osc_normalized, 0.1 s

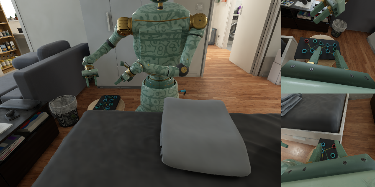R 323 -474 654, 74 32 -59, 39 -92 -1, 43. L 267 -302 656, -14 -79 -59, -99 17 1, 44. Camera 1279 -5 1107, -87 -12 -47, -11 99 -5

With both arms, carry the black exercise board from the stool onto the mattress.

[-0.002, 0.005, -0.054, 0.000, 0.000, 0.000, 0.22, 0.000, -0.003, -0.059, 0.000, 0.000, 0.000, 0.20]
